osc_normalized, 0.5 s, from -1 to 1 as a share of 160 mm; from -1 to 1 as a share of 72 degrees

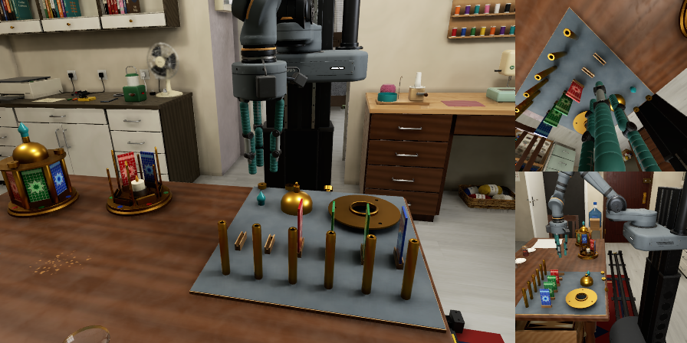R 528 -82 186, -1 0 -100, -25 -97 1, 34. Base. Camera 1176 -21 430, -92 -10 -37, -9 100 -4

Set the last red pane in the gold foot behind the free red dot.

[0.239, 0.414, -0.234, 0.003, -0.001, 0.070, 0.47, 0.000, 0.000, 0.000]
